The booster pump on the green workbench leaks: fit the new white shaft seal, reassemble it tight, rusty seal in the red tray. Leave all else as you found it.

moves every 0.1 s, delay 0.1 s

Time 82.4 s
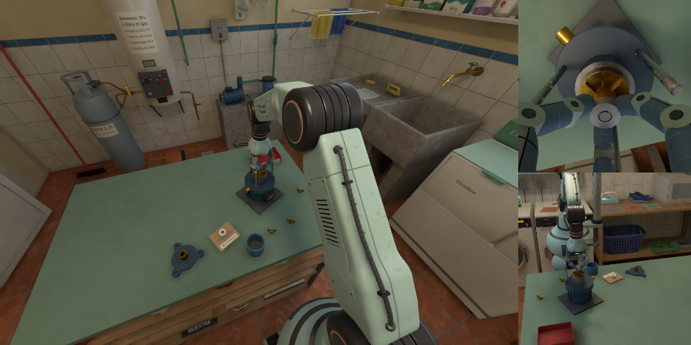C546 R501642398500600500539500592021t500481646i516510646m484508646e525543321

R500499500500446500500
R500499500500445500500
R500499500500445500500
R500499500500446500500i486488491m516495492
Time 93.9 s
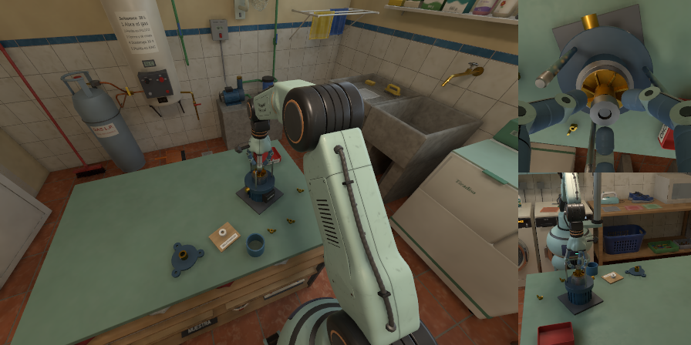C546 R501640398500600500512500599036t500474646i523513646m478513646e525543321

R500500501500556500500i501502501m499500501
R500500501500556500500
R500500500500555499500
R500500500500556499500
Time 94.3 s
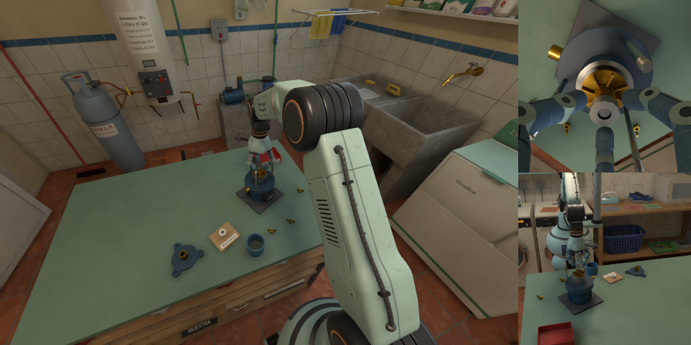C546 R501640398500600500583500556037t500474646i523513647m477513647e525543321

R500500500500556500500
R500501500501556500500
R500502500501556500500
R500503499500552500500
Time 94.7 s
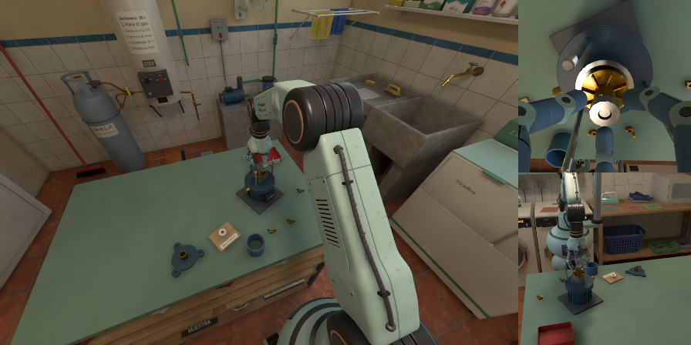C546 R501640398500600500597500475037t500474646i524513647m477513647e525543321

R500502500500532500500
hold
Rm498499500
R500501499500500500500i500503500
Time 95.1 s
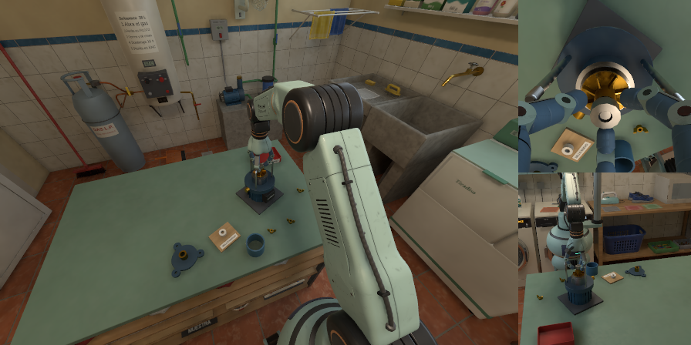C546 R501641398500600500573500432036t500474646i523511647m478514647e525543321

Rt500505500i494499500m504496500
R500501499500499500500m504497500
R500500499500497500500t500505500m504497500
R500499500500497500500t500505500i495497500m505497500
R500500501500497500500t500505500i495497500m505497500
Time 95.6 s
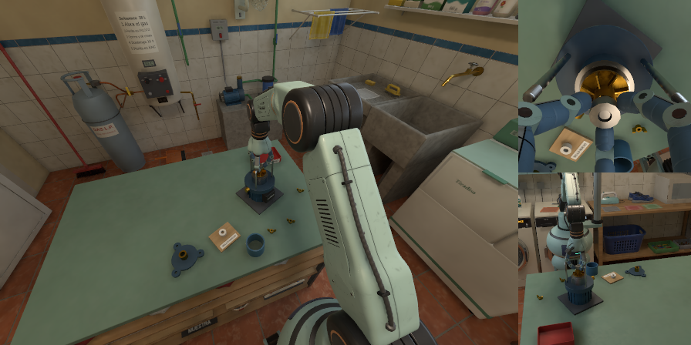C546 R501641398500600500575500433026t500478646i518511647m482510647e525543321

R500500501500496500500t500501500i498499499m502499499
R500500500500496500500t500505497i492495495m508496495
R500501500500495500500t500510495i487491492m515492492
R500500500500490500500t500512494i484489490m518491490
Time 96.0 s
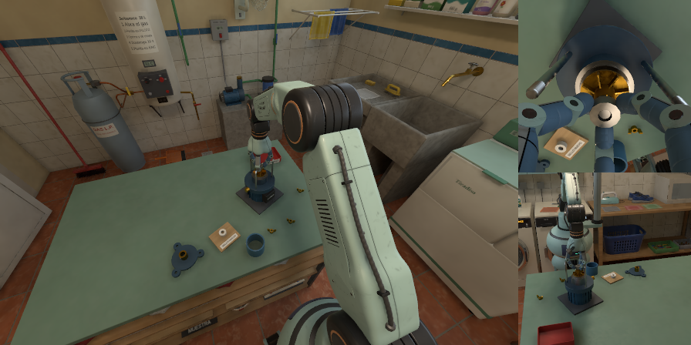C546 R501641398500600500578500437023t500480647i517510647m483509647e525543321

R500499500500472500500
R500499501500455500500m517492491
R500499501500447501500
R500499500500445501500
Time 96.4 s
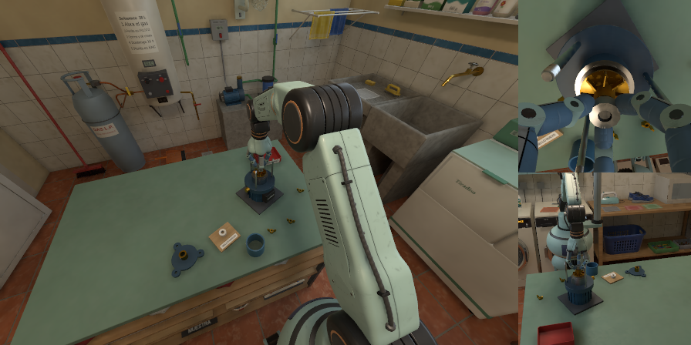C546 R501641398500600500596500472021t500481646i516510646m484508646e525543321

R500499500500445500500
R500499501500445500500
R500499501500445500500
R500499500500446501500
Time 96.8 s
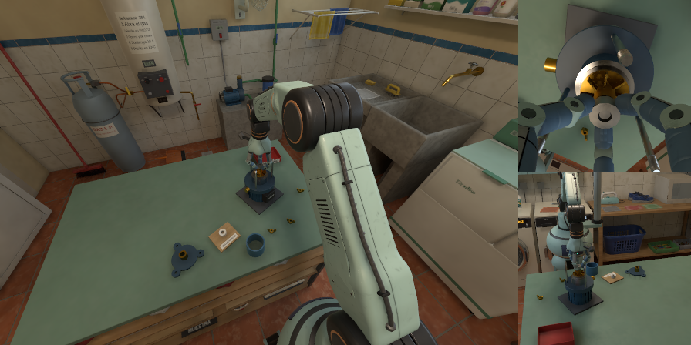C546 R502641398500600500585500552021t500481646i516510646m484508646e525543321

R499499500500446501500i485490492m517494491
R499499500500445500500
R499499500500445500500
R499499500500446500500
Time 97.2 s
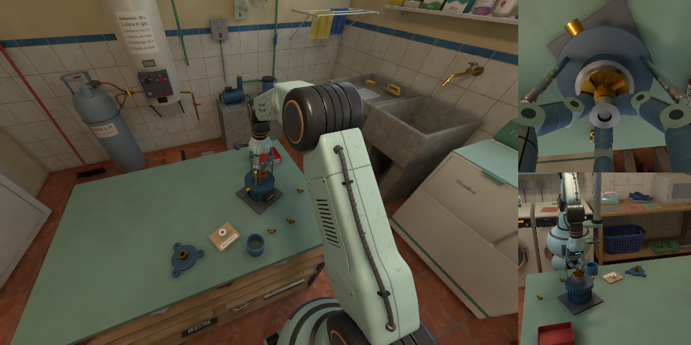C546 R501641398500600500519500598021t500481646i516510646m484508646e525543321

R500499500500445500500
R499499500500445500500
R499499500499446500500
R500499499500445500500
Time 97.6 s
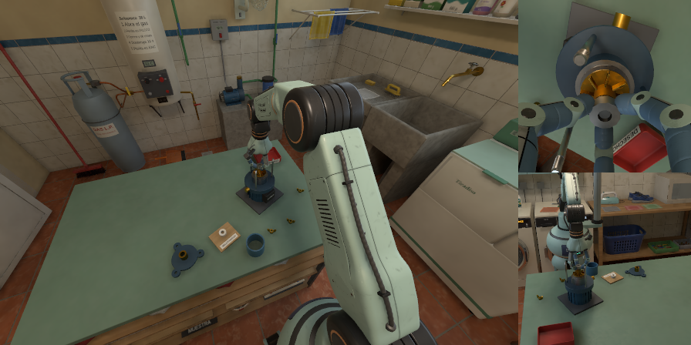C546 R501641398500600500442500581021t500481646i516510646m484508646e525543321

R500500499500445500500
R500500499500444500500
R500500500500445500500
R500500499500446500500
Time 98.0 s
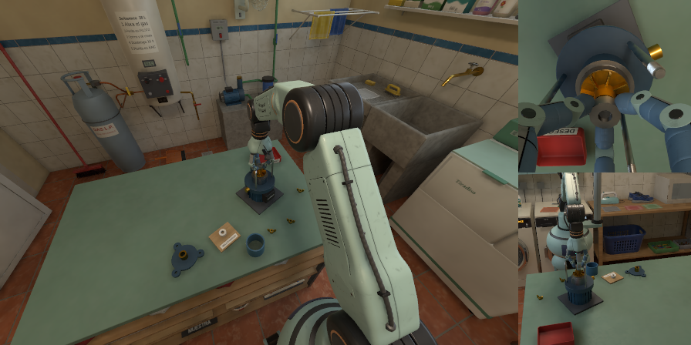C546 R501641398500600500401500511021t500481646i516509646m484509646e525543321

R500500499500446500500
R500500499500445500500
R500500499500444500500
R501499500500446500500
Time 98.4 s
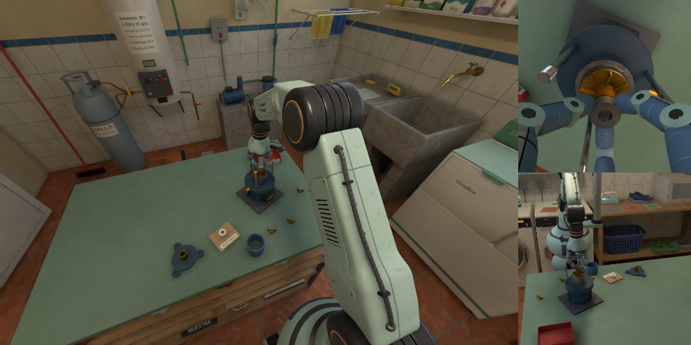C546 R501641398499600500425500434021t500481646i517509647m485509646e525543321

R501499500500445500500
R501500500500449500500
R501500500500469500500
R501500500500488500500
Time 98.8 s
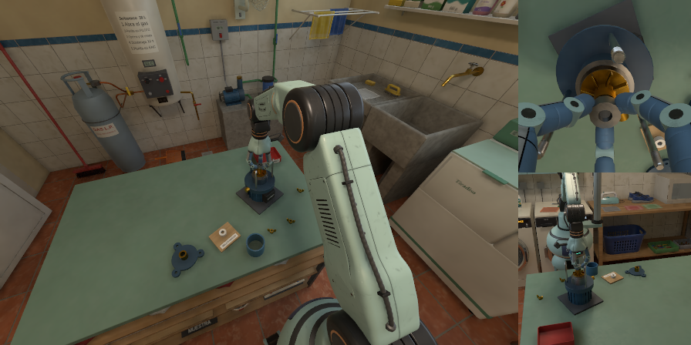C546 R501641398499600500494500400021t500481646i517509647m485509646e525543321

Ri483490491
hold
R501498500
R501490500
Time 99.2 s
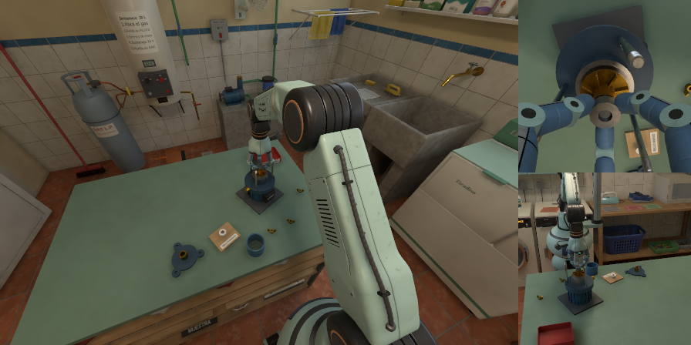C546 R501641398499600500505500400021t500481646i517509647m485509646e525543321

R501480500
R500474500
R500475500
R500483500
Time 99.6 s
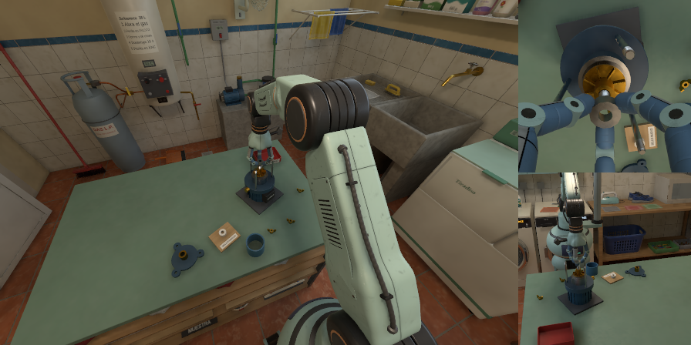C546 R501634398499600500504500400021t500481646i517509647m485509646e526541319

R500494500
hold
hold
R504495497500502500500i482491490m515494493
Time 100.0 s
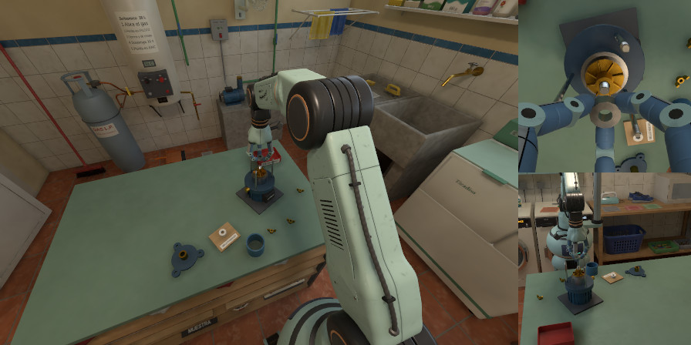C546 R501629398499600500504500400021t500481646i517509647m485509646e526540318

R511490493500505500500
R525491485500512500500
R538496477500519499500
R547500471500523499500
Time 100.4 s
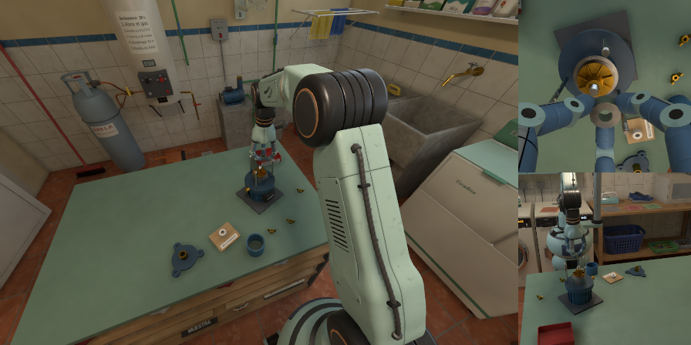C546 R507627394499600500495500400021t500482646i517509647m485509646e529535314

R550505469500525500500
R550511469499525500500
R549517470499525499500
R546525472500523499500
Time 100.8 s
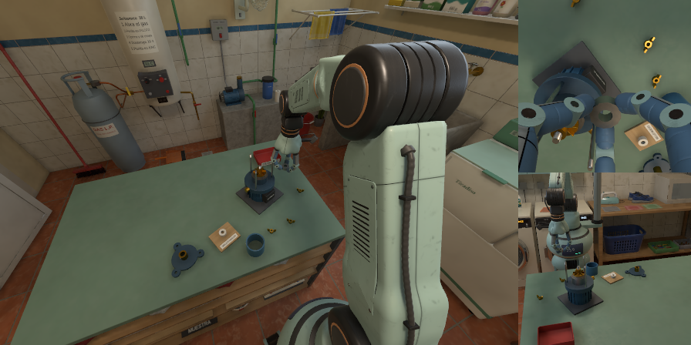C546 R528629381499600500459500409021t500482646i517509647m485509646e539526304

R544532473500521500500
R539539476500519500500
R532545481499517499500
R526551485499513499500
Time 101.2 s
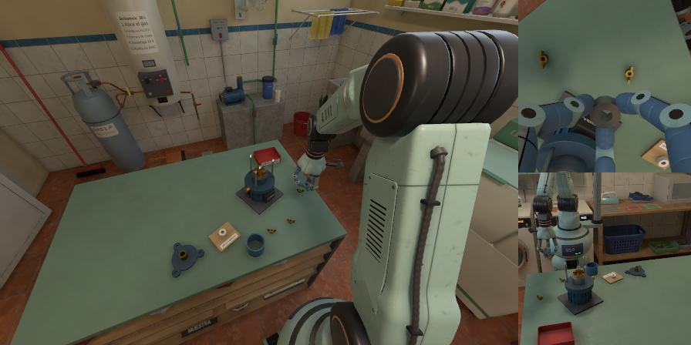C546 R548643370499600501431500427021t500482646i517509647m485509646e545524302

R520554488500510499500
R514558491500507499500
R509558494500505500500
R505552497
